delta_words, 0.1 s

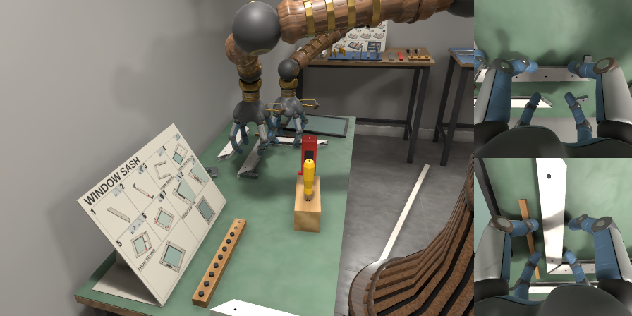R 176 622 1365, 0 100 0, -90 0 -43, 86, tips 0 -52 179, 54 0 180, 0 53 179, -54 1 179. L 25 569 1189, 0 100 0, 45 0 -90, 86, tips 0 53 179, 54 0 179, 0 -53 179, -53 0 179. Base. Camera 653, -3 46 89, 100 6 0

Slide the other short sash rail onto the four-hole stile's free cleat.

R left 19 up 33 near 12 tipaway 0 close 2t500500500i499500499m500499499r501499500 L left 2 up 15 near 59 tipaway 0 close 2t500500500i499500500m500501500r501500500
